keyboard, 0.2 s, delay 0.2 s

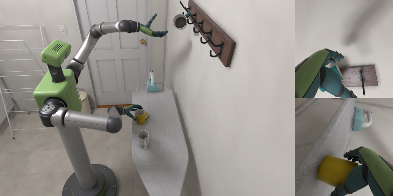R -77 1043 1119, 85 50 -15, 17 1 98, 96, tips 15 -9 124, 21 103 125, 4 104 125, -12 105 122, -28 102 103. L 77 398 1257, 83 -43 35, -54 -78 32, 96, tips 15 12 123, 21 -105 124, 4 -106 125, -13 -107 121, -28 -104 102. Camera 1983, -1 62 79, 100 1 0

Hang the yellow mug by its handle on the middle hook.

R> f1 x10 thumb 0 4 1 middle 0 -2 0 little 0 -2 1
